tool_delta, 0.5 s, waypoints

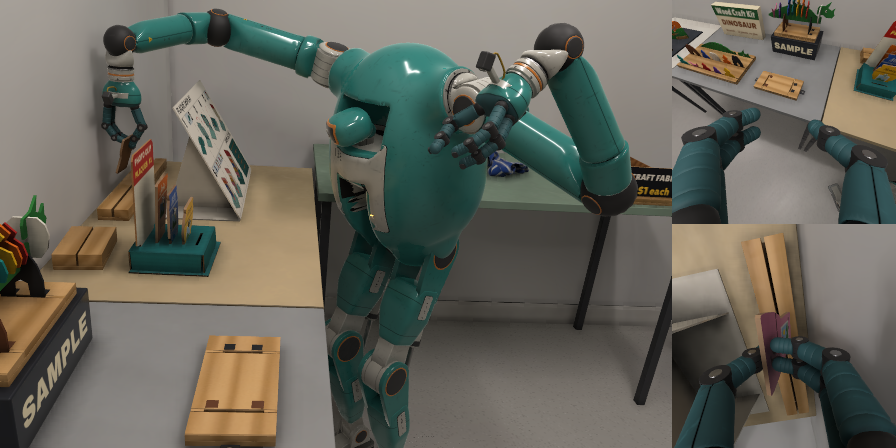R -495 375 1412, -3 100 0, -100 -3 6, 0, tips 0 -21 147, 12 -6 136, -12 -6 136. L 186 208 858, -68 64 -35, -39 8 92, 53, tips 0 36 145, 12 -34 147, -12 -34 146. Base. Camera 528, 3 37 93, 100 -7 0

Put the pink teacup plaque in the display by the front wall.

R592453433486507571500t500511497i500494496m500494496 L500500500500500500501t500500500i500500500m500500500 B500500500
